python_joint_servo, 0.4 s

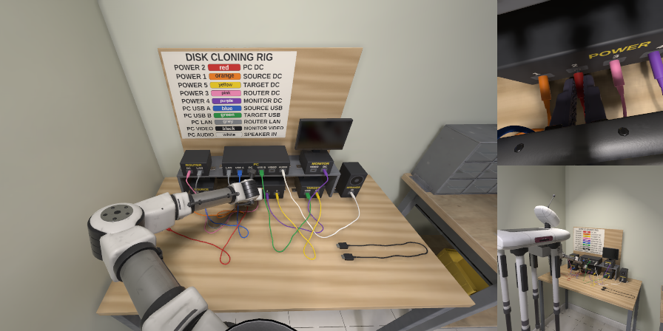R joints -64 90 109 109 -46 -56 -74, 822 110 45, 60 11 -80, 18 -98 0, 11. Torso joints 667. Base. Camera 255 14 671, 78 13 -61, 16 -99 0
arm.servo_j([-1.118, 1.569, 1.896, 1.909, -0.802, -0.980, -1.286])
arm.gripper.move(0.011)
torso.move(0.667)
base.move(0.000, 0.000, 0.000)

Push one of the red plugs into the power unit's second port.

arm.servo_j([-1.097, 1.560, 1.892, 1.859, -0.811, -0.960, -1.262])
arm.gripper.move(0.000)
